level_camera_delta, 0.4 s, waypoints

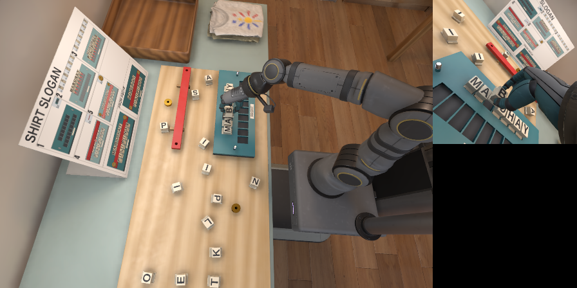R 86 656 385, 0 100 -1, -100 0 2, 10, tips 13 23 105, 13 55 105, 6 37 55. Base. Camera 739, 6 93 37, 100 -7 0

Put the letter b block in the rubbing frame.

R500506508501505500490t500508498i501492498m500500501 B500500500
